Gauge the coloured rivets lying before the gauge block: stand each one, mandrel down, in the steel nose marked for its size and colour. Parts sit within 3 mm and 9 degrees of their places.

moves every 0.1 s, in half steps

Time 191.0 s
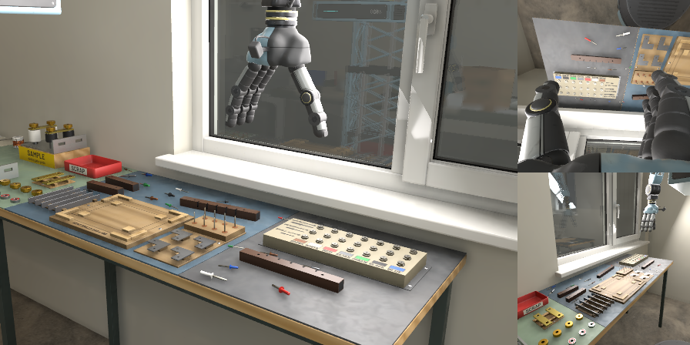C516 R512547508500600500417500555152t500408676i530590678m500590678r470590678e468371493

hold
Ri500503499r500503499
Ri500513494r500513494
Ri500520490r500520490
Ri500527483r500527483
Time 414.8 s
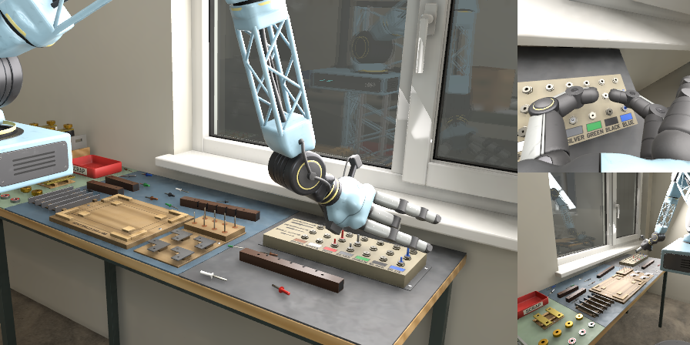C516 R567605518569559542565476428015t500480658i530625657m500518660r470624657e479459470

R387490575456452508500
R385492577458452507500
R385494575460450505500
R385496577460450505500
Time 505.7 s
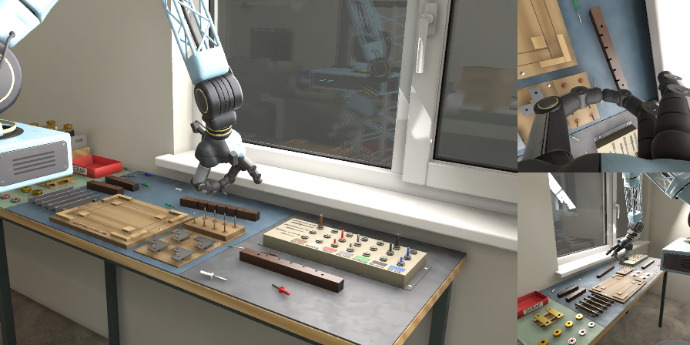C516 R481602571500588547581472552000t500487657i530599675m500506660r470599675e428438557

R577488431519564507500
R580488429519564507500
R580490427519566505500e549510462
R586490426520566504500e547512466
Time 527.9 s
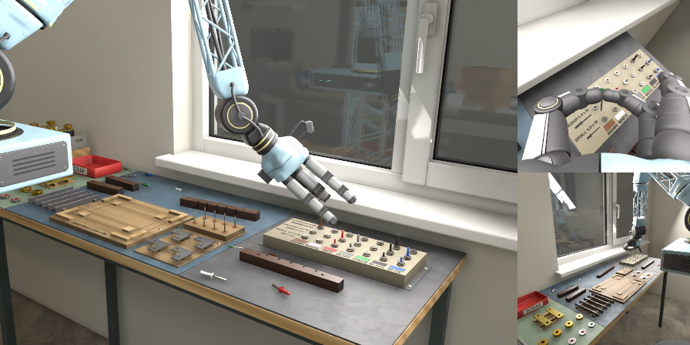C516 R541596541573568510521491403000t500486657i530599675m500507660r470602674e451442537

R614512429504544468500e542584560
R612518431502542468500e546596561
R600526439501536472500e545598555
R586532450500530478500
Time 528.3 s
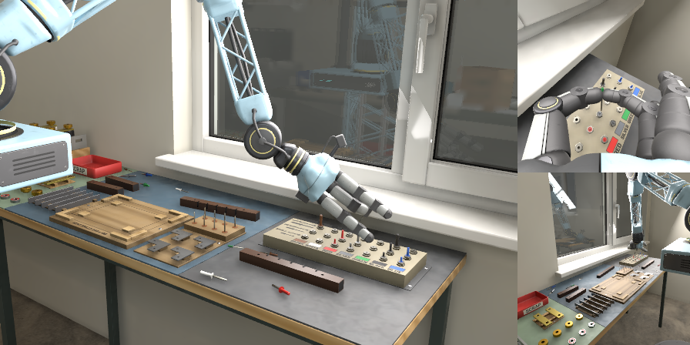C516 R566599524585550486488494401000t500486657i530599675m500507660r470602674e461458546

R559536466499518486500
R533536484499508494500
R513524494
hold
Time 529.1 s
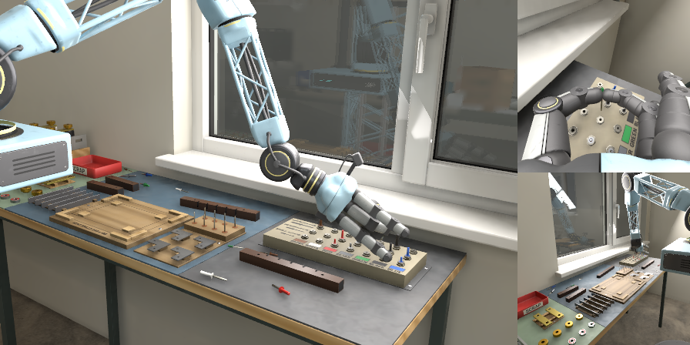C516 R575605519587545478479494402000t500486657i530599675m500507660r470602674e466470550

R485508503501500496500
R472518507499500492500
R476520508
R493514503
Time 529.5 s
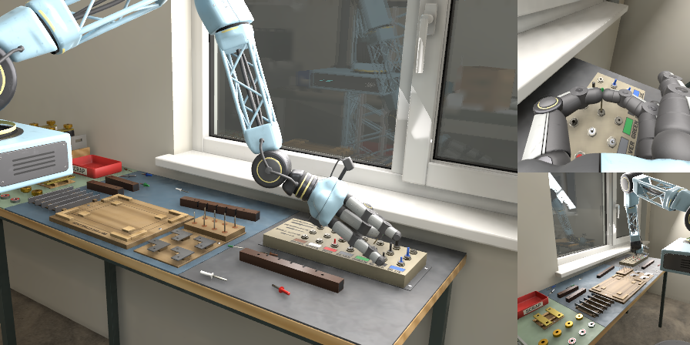C516 R571608520588542478479495402000t500486657i530599675m500507660r470602674e466473552

R502510498
R502510498
R502508500
R502506498t500505497i500499500m500493497r500506496
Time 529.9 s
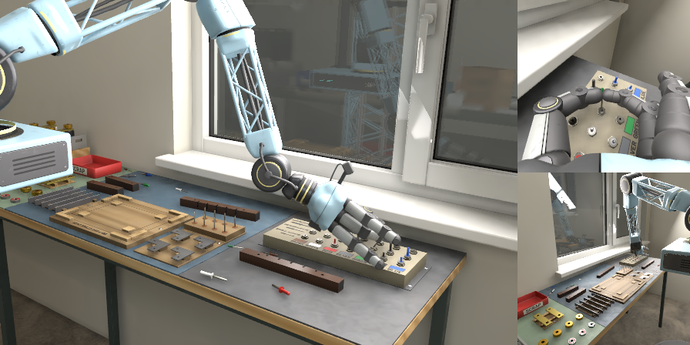C516 R571610520588541478479495402000t500486657i530599675m500507660r470602674e467475553

R500504500
R496504501
R489502502i500497501
R486500501
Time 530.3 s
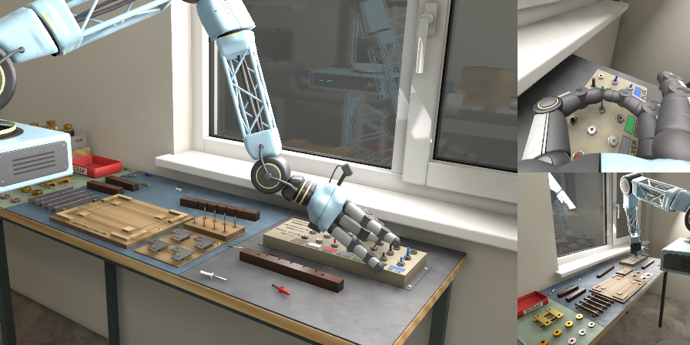C516 R571610520588541478479495402000t500487657i530597675m500507661r470602674e467475553

R483498503
R483500503
R483502503
R486502501
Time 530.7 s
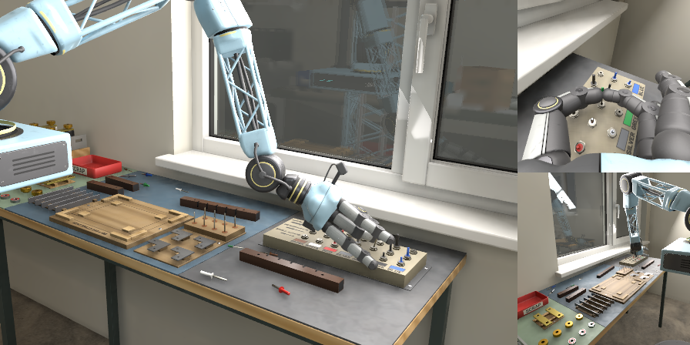C516 R568610520588541478479495402000t500487657i530596676m500507661r470603674e466474553

hold
hold
Rt500504498i500499500m500495497
Rt500503499i500503499m500497499r500507495
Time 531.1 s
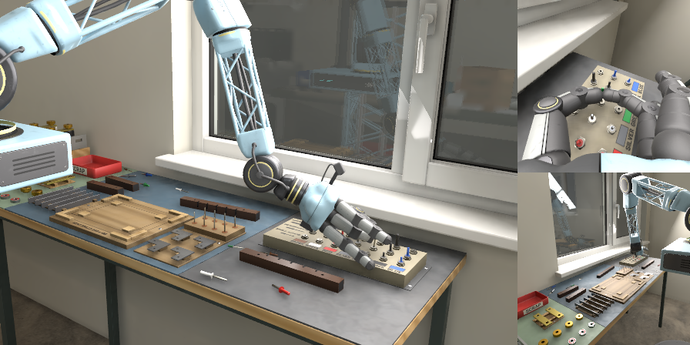C516 R567610521588541478479495402000t500487657i530595676m500507661r470603674e466474553

R498500500i500507497r500509494
Rt500502499i500508496m500496497r500510493
Ri500507496m500495497r500510493
Ri500505497
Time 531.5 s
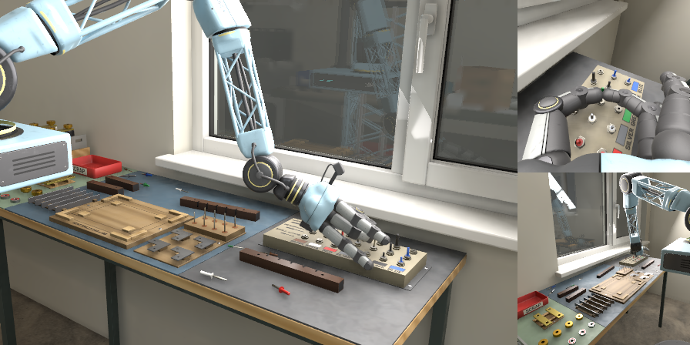C516 R566610521588541478479495402000t500487658i530603672m500507661r470607671e466474554

R498500500r500507495
Ri500502499
Rr500505496
Ri500501499
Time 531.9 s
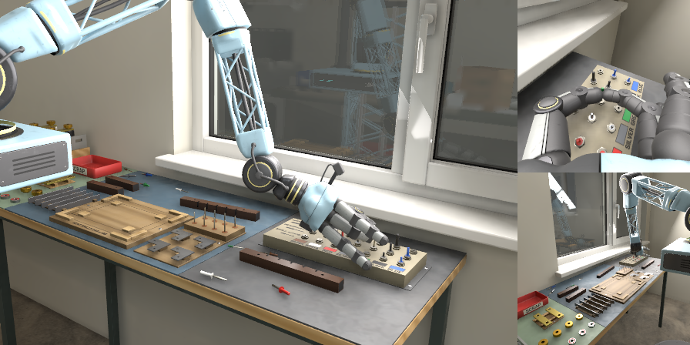C516 R566610521588541478479495402000t500487658i530607670m500507661r470610669e466474554

hold
R500504500
R500512500
R500518500
R500518500
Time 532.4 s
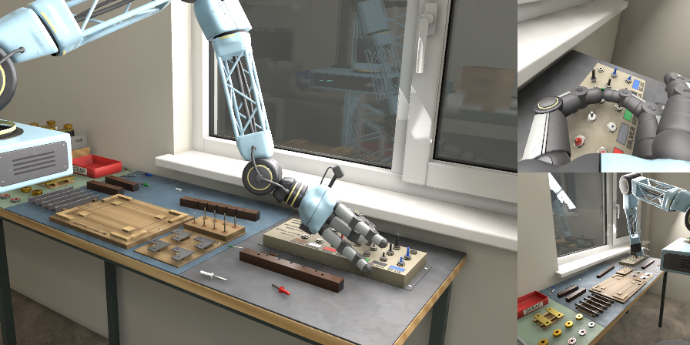C516 R566612521588542478479495402000t500487658i530607670m500507661r470609669e467476554

R500512500
hold
hold
hold
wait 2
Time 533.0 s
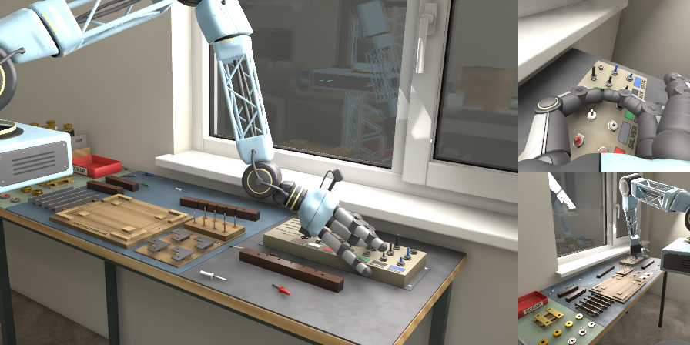C516 R566614521588541478479495402000t500487658i530607670m500507661r470609669e467477554

R502500500
hold
hold
R502502500t500501500m500498499r500503498
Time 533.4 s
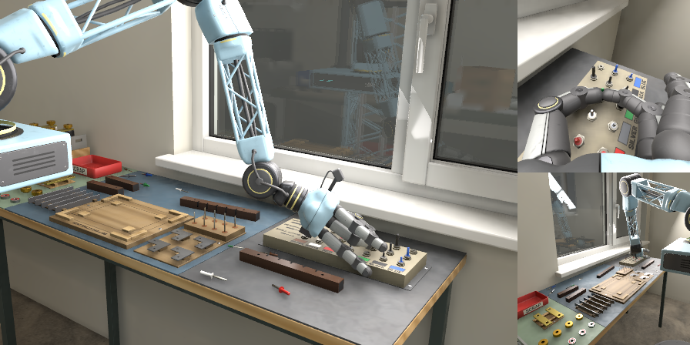C516 R566614521588541478479495402000t500487658i530607670m500507661r470609669e468477554

Rt500501500m500499500r500501500
Rt500499500m500501500
hold
Rt500498500m500502500r500498501
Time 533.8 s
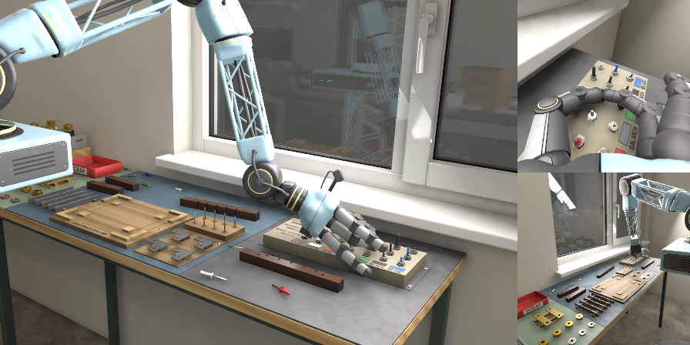C516 R567614521588541478479495402000t500486658i530607670m500508661r470610669e468477554

Rt500498500r500497502
R498492500t500494500i500501499m500506500r500498501
R496482501t500492500i500509494m500509500r500509494
R493468503t500494500i500513491r500514490
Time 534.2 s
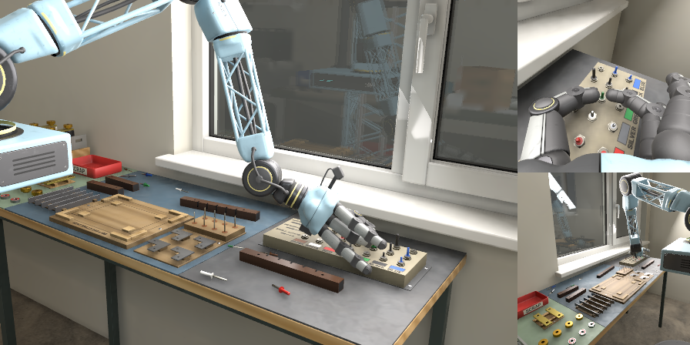C516 R566612521588541478479495402012t500480658i530612666m500515661r470613667e467476554

R493462503t500498500i500513491r500512491
R496470501t500501500i500508494r500507494e483476503
Ri500505496m500500499r500505495
Ri500503497r500504496
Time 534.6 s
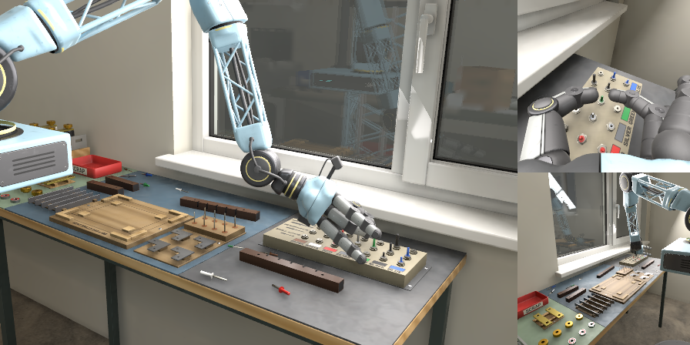C516 R565607521588542478479495402015t500479658i530622659m500518661r470620661e464471554

Rr500505496
Ri500502499r500503497
R492496499499498506500r500504496
R474490495495496515500
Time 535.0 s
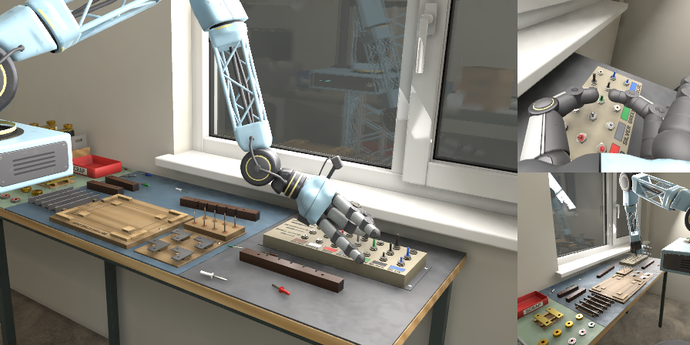C516 R565607521588544479480494402014t500480658i530625657m500517660r470623658e464471554

R447482499493490527500
R419482512491484539500
R400484527490478545500
R387486543488472547500
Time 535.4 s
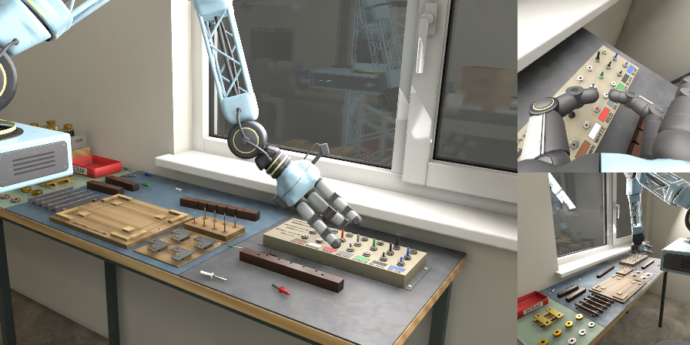C516 R548604524576563485495483402014t500480658i530625657m500517660r470625657e456455549

R379490553488466545500
R378490559488462545500
R380492560486460542500
R383494564487458540500
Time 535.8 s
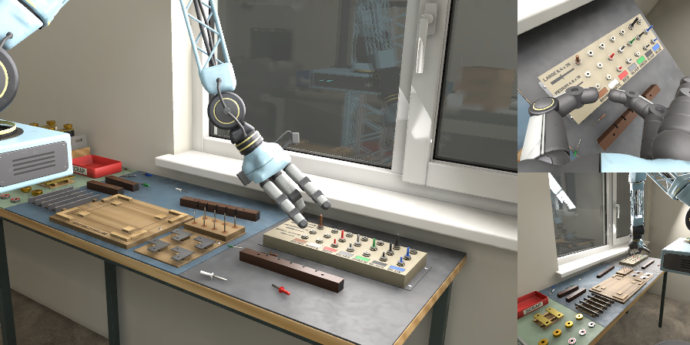C516 R523603536558581496526477406014t500480658i530625657m500517660r470625657e443440545

R382496568487456536500
R384496569487454536500
R384498571488450534500
R385498573486448534500
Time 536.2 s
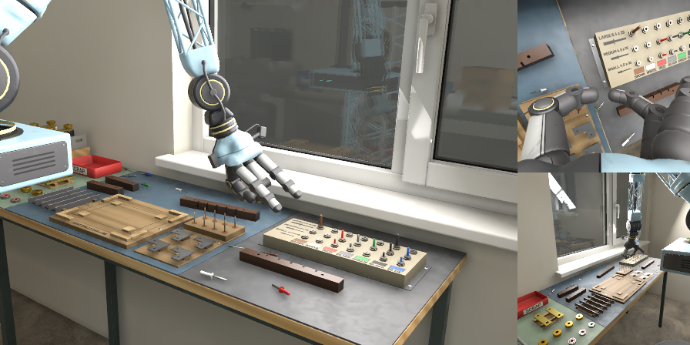C516 R499602550538592503560478423014t500480658i530625657m500517660r470625657e433431542

R387498575486444532500
R389500578485442530500
R391500576485440530500
R393502576483440527500e482494507
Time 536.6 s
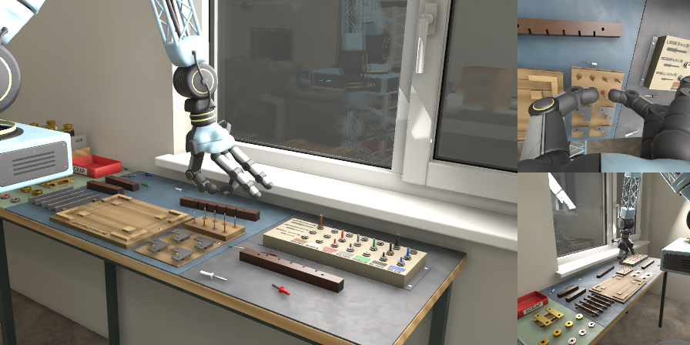C516 R477602565518598503588486455014t500480658i530625657m500517660r470625657e425427543

R397502577483440525500e486500510
R399502577484440523500e489506518
R401502578484438523500e489510527
R405504576484438522500e490516535
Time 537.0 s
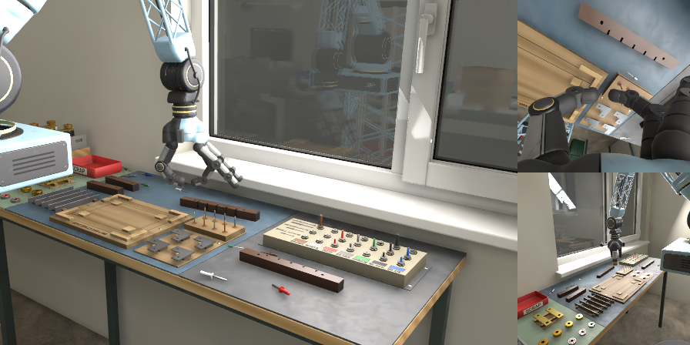C516 R458602578504600497599495491014t500480658i530625657m500517660r470625657e421428547

R409506577482438521500e491524541
R413508578482438519500e492528545
R419508579481438517500e491534551
R423510580481438517500e491540559
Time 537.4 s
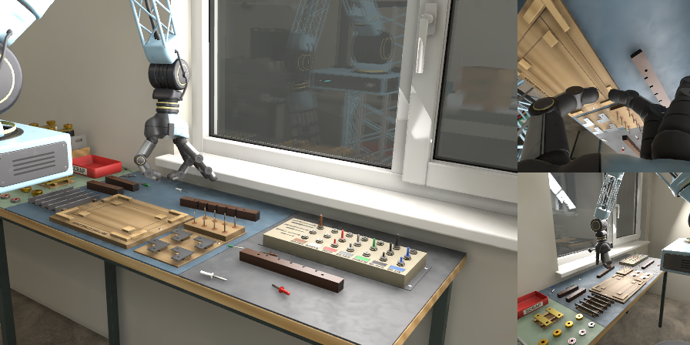C516 R438604595496598482592511539014t500480658i530625657m500517660r470625657e419433557

R433510577481442515500e493544560
R449510572483448513500e496546556
R469510559486460512500e499546549
R488510545488470510500e505540538
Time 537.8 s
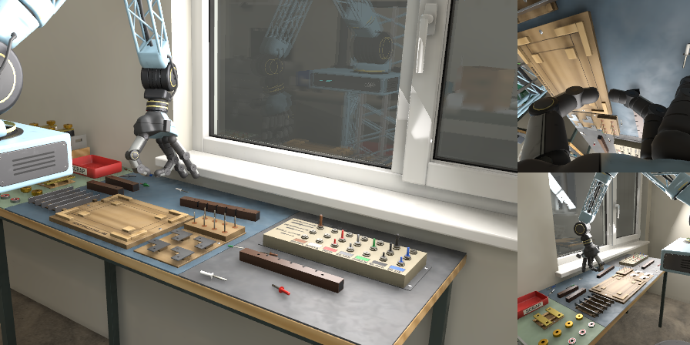C516 R429606608496595469572525565014t500480658i530625657m500517660r470625657e417442568

R499508528493482507500e508528524
R502504511496492501500e504514511
Re502504502
R500500500
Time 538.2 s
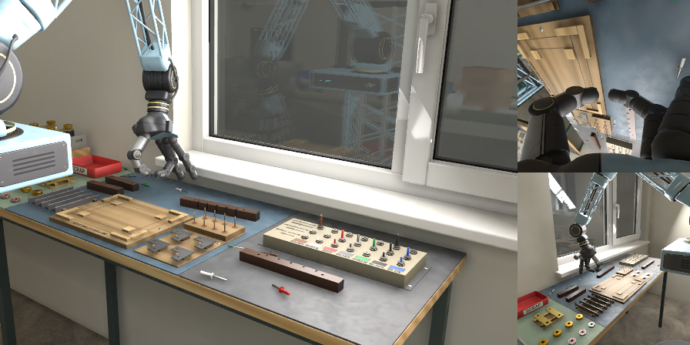C516 R429607611496594465568528568014t500480658i530625657m500517660r470625657e418446571

R500500500502500500500
R500500500
hold
R500502502
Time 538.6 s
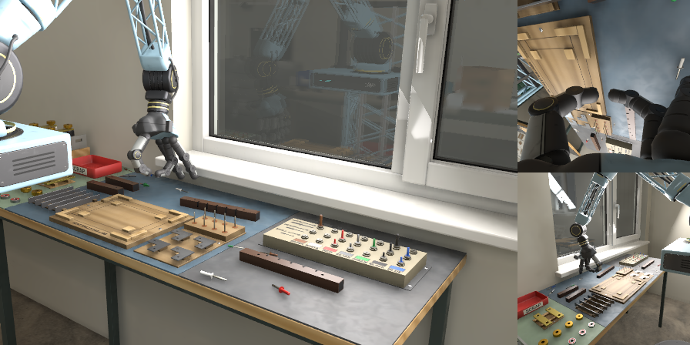C516 R429607611496594466568527568014t500480658i530625657m500517660r470625657e418446571

R500518514
R502534525
R506540523
R510534512
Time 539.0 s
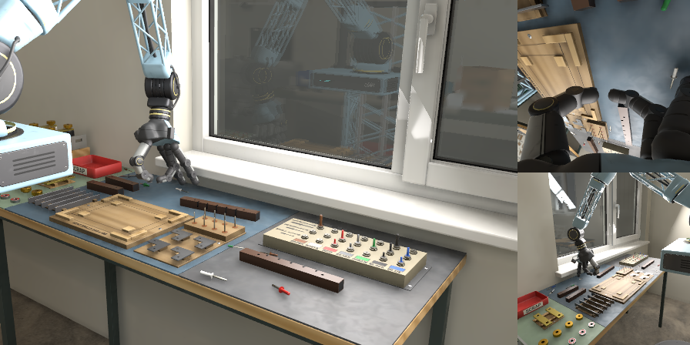C516 R430613615496594466568528568014t500480658i530625657m500517660r470625657e419451575

R511526504
R510520502
R506516503
R504512503
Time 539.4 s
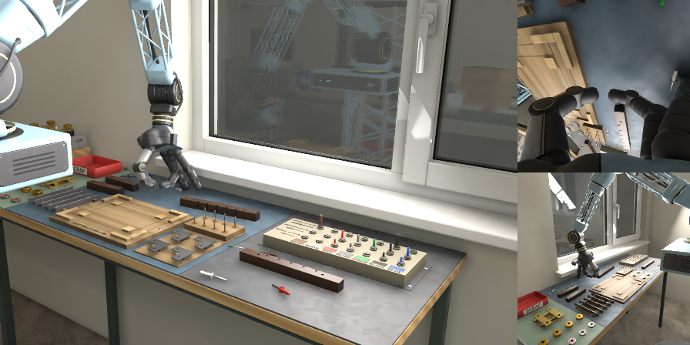C516 R431617615496594466568528568014t500480658i530625657m500517660r470625657e421454577

hold
R500504500
hold
hold
hold
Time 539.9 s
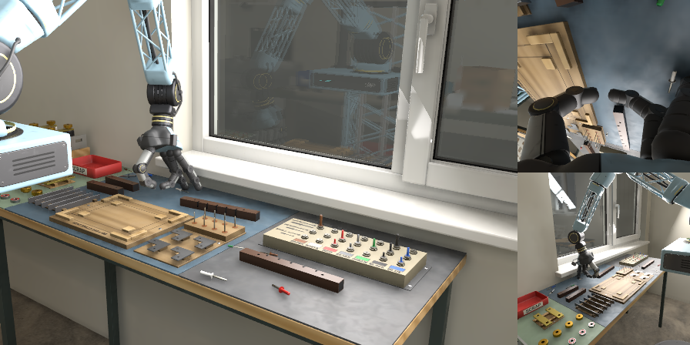C516 R431617616497594467568526569014t500480658i530625657m500517660r470625657e420454578

R497498493
R494494489
R491494484i500500499
R487498481i500499500
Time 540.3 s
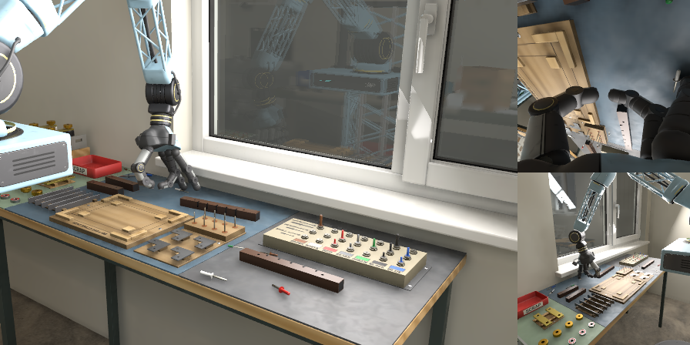C516 R430617613496594467568527568014t500480658i530624657m500517660r470625657e420453577

R487500479
R490500478
R492498476
R494498477i500500501
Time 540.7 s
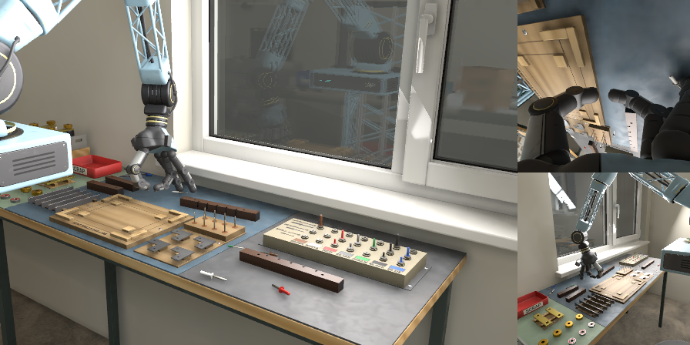C516 R428617609496594466568527568014t500480658i530625656m500517660r470625657e419451576

R496498475
R500500476i500500501
R504500476
R506500477
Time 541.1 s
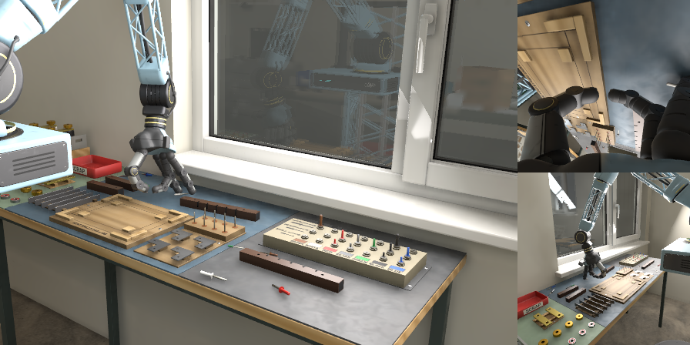C516 R428617604496594466568527568014t500480658i530624658m500517660r470625657e419450574

R508500479i500498501
R507500483
R506500487i500502498
R506500489i500504496
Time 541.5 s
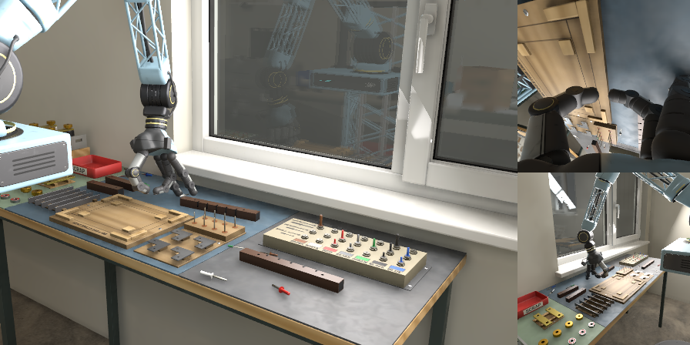C516 R430616601496594467568527568014t500480658i530621661m500517660r470625657e420448573

R507500493i500506495
R505498495i500505494
R496490497i500505494
R489478496
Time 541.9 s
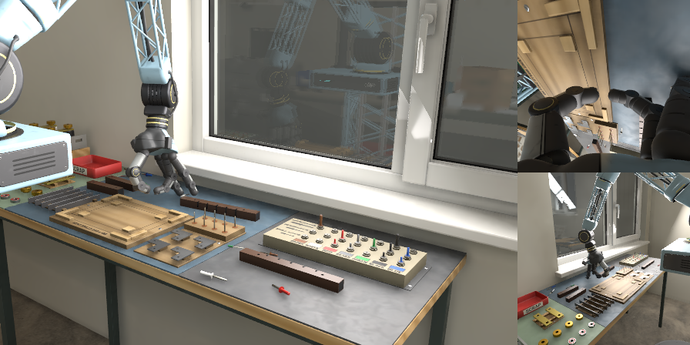C516 R430615600496594466568527568014t500480658i530622659m500517660r470625657e420448572

R493468495i500503497
R504466491i500503497
R510466490i500503497
R510468488i500503497
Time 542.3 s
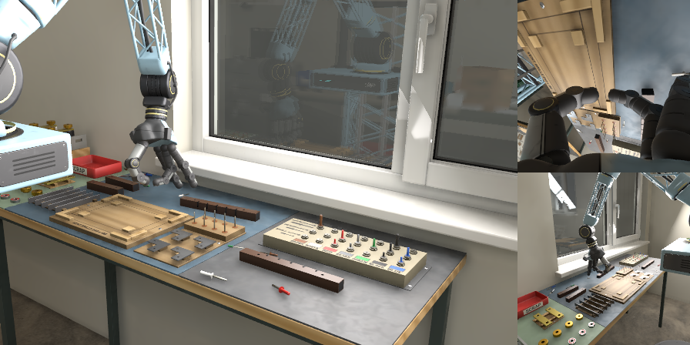C516 R430609598496594466568527568014t500480658i530621660m500517660r470625657e419443568

R505478493i500503497
R503492496i500503497
Ri500503497
Ri500503497
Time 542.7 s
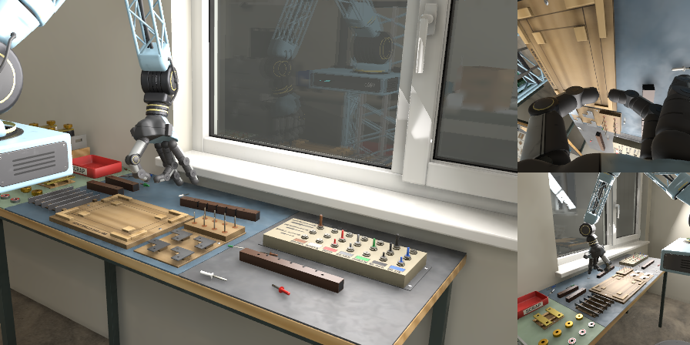C516 R431607597496594466568527568014t500480658i530619662m500517660r470625657e419441566

Ri500503497
R500498500502494502500i500503497
R498494502503484507500i500503497
R500492502506472511500
R501492504508462514500
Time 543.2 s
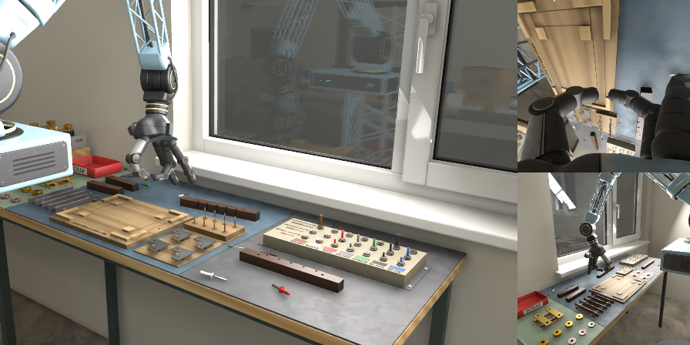C516 R431606598496595468559528575014t500480658i530616664m500517660r470625657e420440564

R506496509511454516500
R508496514513448519500i500506495
R511500518515444521500
R511502520515442519500
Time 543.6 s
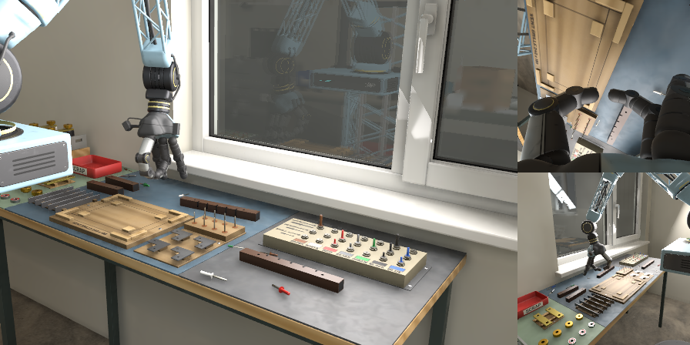C516 R432605600494596474525527593014t500480658i530617663m500517660r470625657e427439559

R512504523515440517500i500505496e552510473
R514506523516440515500i500505496
R518508524516440515500i500505496
R518510526516440513500i500504496
